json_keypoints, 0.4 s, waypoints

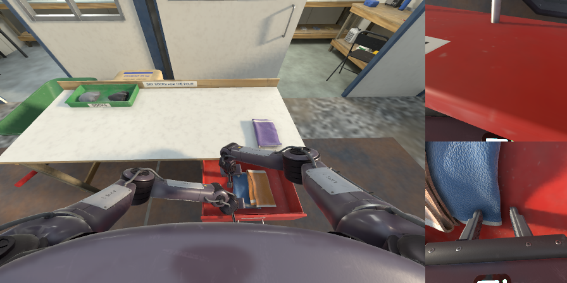R 458 -127 689, 10 -27 -96, -1 96 -27, 46. L 298 -124 690, 20 -28 -94, -1 96 -29, 46. Base. Head 0 54. Camera 128 -1 1507, 58 0 -81, 0 -100 0
{"right": {"points": [446.4, -95.3, 803.8, 458.3, -159.2, 697.6, 457.5, -95.7, 679.8]}, "left": {"points": [274.2, -89.9, 802.3, 297.5, -92.1, 680.2, 298.1, -155.0, 699.0]}, "base": [0.0, 0.0, 0.000], "head": [-0.001, 0.948]}

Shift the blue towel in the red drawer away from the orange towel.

{"right": {"points": [445.6, -92.6, 803.3, 457.4, -154.6, 697.9, 456.7, -104.7, 681.6]}, "left": {"points": [274.4, -86.0, 801.4, 297.5, -99.2, 681.2, 298.1, -150.8, 699.4]}, "base": [0.0, -0.1, 0.000]}
